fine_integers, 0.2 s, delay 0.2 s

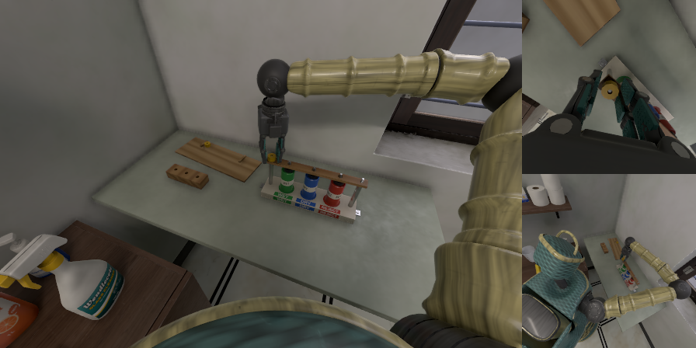R 628 -173 1058, 0 0 -100, -13 -99 0, 35. Base. Head -13 44. Camera 130 -20 1464, 71 -17 -69, -23 -97 0
62795,-17276,105829,31343,-2068,65,3460,0,0,0,-2345,7598

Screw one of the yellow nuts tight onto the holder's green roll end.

62843,-17253,105811,29569,10441,22,3462,-4,2,0,-2342,7598
